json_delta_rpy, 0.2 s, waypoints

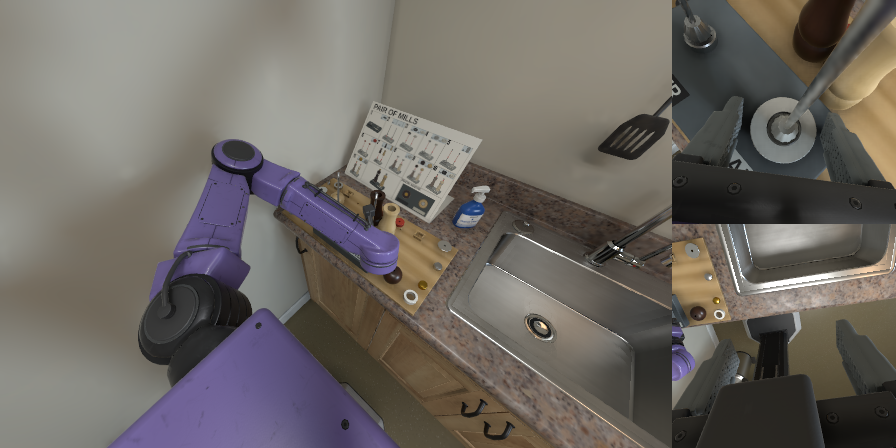R 552 -199 487, 0 0 -100, 0 -100 0, 94. L 481 247 65, 55 43 -72, 62 -79 0, 73. Base. Head 41 49. Camera 109 51 602, 50 43 -75, 66 -75 0

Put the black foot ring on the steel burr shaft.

{"right": {"position": {"x": 0.1, "y": 0.1, "z": 0.0}}, "left": {"position": {"x": -0.9, "y": 1.1, "z": 36.9}, "rotation": {"roll": 0.5, "pitch": -0.5, "yaw": 0.5}}}
